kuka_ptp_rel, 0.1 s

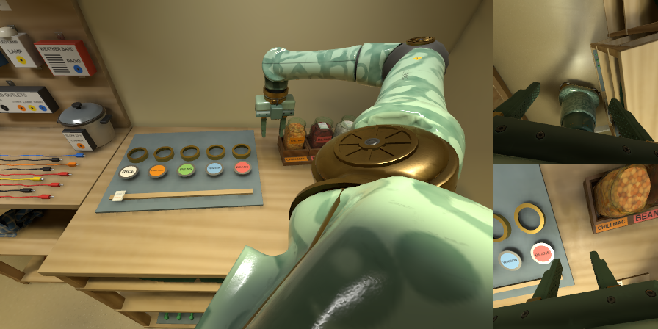R joints 69 98 -79 94 120 -93 80, 308 -606 160, -2 -1 -100, -83 -56 2, 46. L joints 62 -23 21 65 40 -164 66, 570 149 186, -3 0 -100, 0 -100 0, 110. Torso joints 401. Base. Head -59 45. Camera 87 -70 581, 36 -61 -70, -86 -51 0

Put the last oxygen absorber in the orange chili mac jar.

R: PTP_REL {A1 -0.49, A2 -2.42, A3 0.56, A4 1.28, A5 -1.23, A6 -0.14, A7 3.80}
